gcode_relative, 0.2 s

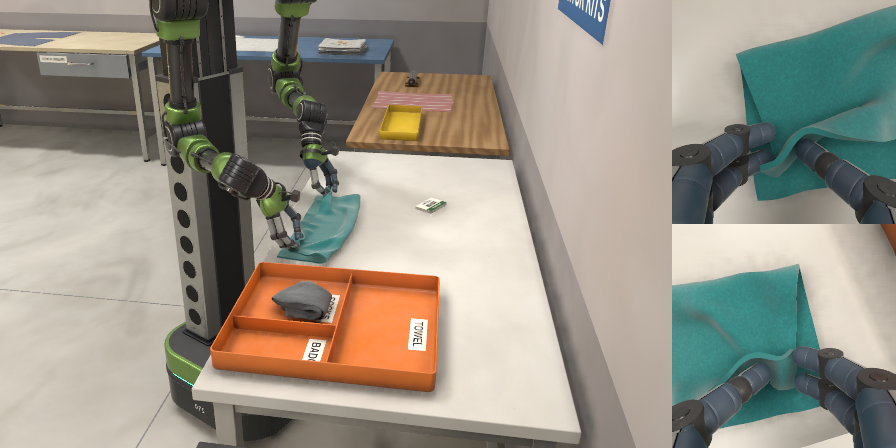R 420 -210 39, 39 17 -91, 22 -97 -9, 17, tips 0 -19 145, 12 15 146, -12 15 146. L 287 105 38, 34 15 -93, 19 -98 -10, 16, tips 0 18 144, 12 -15 146, -12 -15 146. Base. Camera 1372 -1285 762, -55 72 -43, 80 61 0

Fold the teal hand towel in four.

T1 G91 G1 X-2.6 Y-1.7 Z0.8 A0.0 B0.0 C0.0 S39.0
T1 M100 (thumb) 0.0 -1.4 0.3
T1 M100 (index) 0.0 1.7 -0.1
T1 M100 (middle) 0.0 1.5 -0.2
T2 G91 G1 X-2.9 Y-1.7 Z0.7 A0.0 B0.0 C0.0 S38.3
T2 M100 (thumb) 0.0 1.6 0.3
T2 M100 (index) 0.0 -1.5 -0.2
T2 M100 (middle) 0.0 -1.2 0.1
